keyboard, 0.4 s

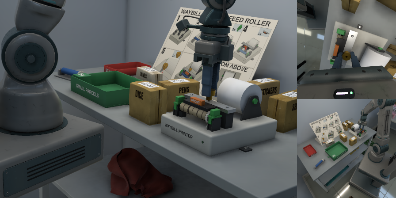R 158 274 1053, -1 100 0, 51 1 86, 26. Base. Camera 399, 1 28 96, 100 -5 0

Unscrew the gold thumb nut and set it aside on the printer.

> r1 q51 j1 x26
